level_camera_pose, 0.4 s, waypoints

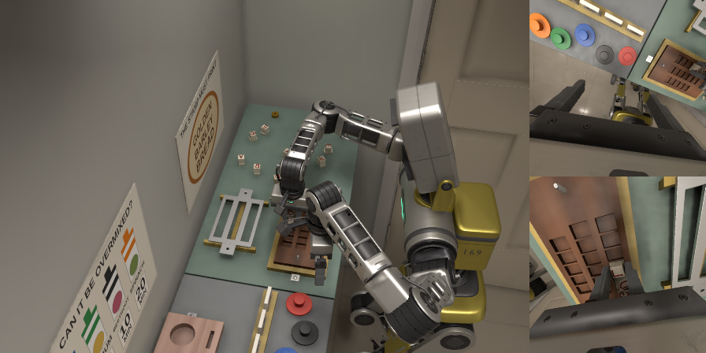R 57 1339 1137, 0 100 0, -98 0 21, 26. L 108 1139 848, 0 100 0, 4 0 100, 110. Base. Camera 1382, -1 71 70, 100 2 0
R514835534500600500402500521026 L527785462500600500504500600110 B500500500

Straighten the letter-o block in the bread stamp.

R514832534500600500402500521034
